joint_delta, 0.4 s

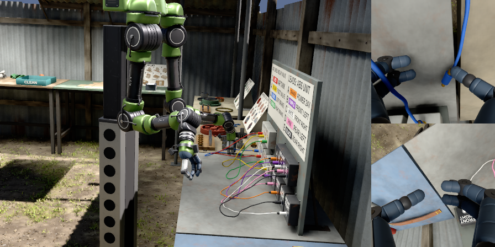R joints 26 -16 124 -34 -82 -104, 371 -418 193, 26 -4 -96, 17 99 0, 24, tips 0 -21 129, 12 20 131, -12 20 130. L joints 37 -2 81 -31 -49 -114, 413 501 17, 18 -1 -98, 9 100 0, 54, tips 0 34 131, 12 -40 132, -12 -33 132. Torso joints 821. Base. Camera 680 -1820 766, -23 94 -24, 97 25 5

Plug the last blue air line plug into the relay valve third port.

R500500500500500500501t500500500i500500500m500500500 L441474574474407569497t500501500i500506500m500500500 B500500500
